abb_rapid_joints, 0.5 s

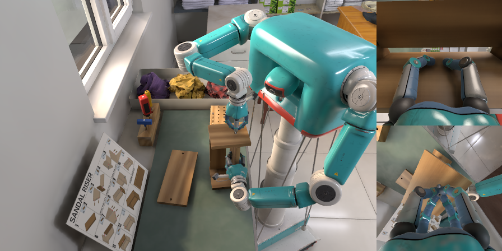R joints 78 20 -69 114 82 -97 51, 291 -2 327, -1 0 -100, 56 83 0, 1, tips 0 -8 122, 8 0 122, 0 7 122, -6 0 122. L joints 22 16 -46 64 -58 77 -66, 287 -8 153, -43 -90 -1, 63 -30 72, 19, tips 0 18 121, 19 0 122, 0 -14 122, -13 0 122. Torso joints 634. Base. Camera 755 663 1090, -27 -68 -68, -90 43 -7
T_ROB_R: MoveAbsJ [77.8,20.4,-69.2,114.4,81.6,-96.7,50.8], vmax, fine, tool0;
T_ROB_R: g_MoveTo 1.1;
T_ROB_R: Set_thumb [0.0,-7.8,121.5];
T_ROB_R: Set_index [8.1,0.0,121.9];
T_ROB_R: Set_middle [0.0,6.7,121.9];
T_ROB_R: Set_ring [-6.4,0.0,122.0];
T_ROB_L: MoveAbsJ [22.2,15.6,-46.1,64.2,-57.5,77.3,-66.1], vmax, fine, tool0;
T_ROB_L: g_MoveTo 18.5;
T_ROB_L: Set_thumb [0.0,18.2,121.4];
T_ROB_L: Set_index [19.4,0.0,122.3];
T_ROB_L: Set_middle [0.0,-13.7,122.2];
T_ROB_L: Set_ring [-13.4,0.0,121.9];
Set_torso [634.4];
Set_base [0.0,0.0,0.0];

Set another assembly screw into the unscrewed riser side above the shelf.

T_ROB_R: MoveAbsJ [77.3,20.5,-69.7,114.5,81.1,-96.3,50.6], vmax, fine, tool0;
T_ROB_R: g_MoveTo 0.0;
T_ROB_R: Set_thumb [0.0,4.5,113.6];
T_ROB_R: Set_index [-9.9,-4.0,109.9];
T_ROB_R: Set_middle [2.0,-6.5,114.0];
T_ROB_R: Set_ring [8.8,-4.0,112.8];
T_ROB_L: MoveAbsJ [22.3,15.4,-46.3,63.1,-57.9,77.3,-66.6], vmax, fine, tool0;
T_ROB_L: g_MoveTo 3.7;
T_ROB_L: Set_thumb [0.0,-11.4,99.7];
T_ROB_L: Set_index [-22.5,0.0,85.4];
T_ROB_L: Set_middle [0.0,26.3,82.2];
T_ROB_L: Set_ring [25.6,0.0,81.9];
